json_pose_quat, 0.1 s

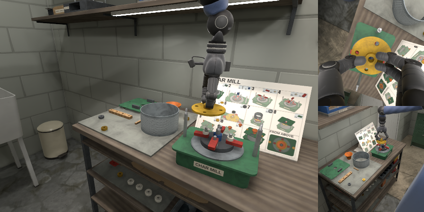R 868 -426 220, -3 1 -100, 81 59 -2, 22, tips 0 -24 159, 15 21 161, -15 21 160. Base. Camera 351 -758 433, 61 71 -35, 76 -65 1
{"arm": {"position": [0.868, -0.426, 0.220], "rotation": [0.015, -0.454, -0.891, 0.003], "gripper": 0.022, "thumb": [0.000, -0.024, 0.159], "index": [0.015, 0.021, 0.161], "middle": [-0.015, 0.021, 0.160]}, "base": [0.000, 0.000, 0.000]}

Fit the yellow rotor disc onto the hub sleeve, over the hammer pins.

{"arm": {"position": [0.875, -0.452, 0.204], "rotation": [0.018, -0.451, -0.892, 0.008], "gripper": 0.008, "thumb": [0.000, -0.012, 0.152], "index": [0.015, 0.010, 0.155], "middle": [-0.015, 0.010, 0.155]}}
